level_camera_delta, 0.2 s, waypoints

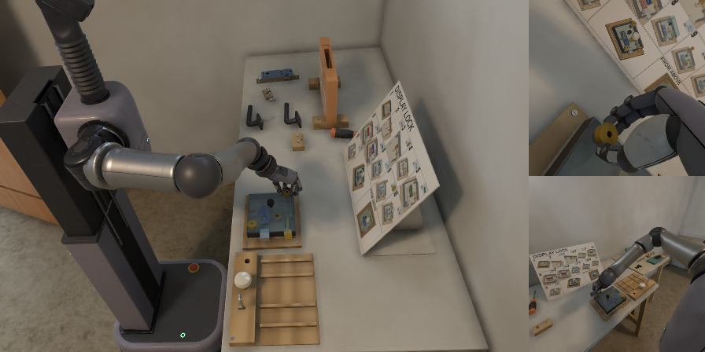R -14 914 847, -1 100 0, 100 1 -4, 17, tips 10 25 104, 20 54 105, 5 53 105, -8 37 47. Base. Camera 1778, -6 70 71, 100 9 0

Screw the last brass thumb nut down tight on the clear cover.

R500499500499574499485t506519494i499490497m500493498r500500500 B500500500
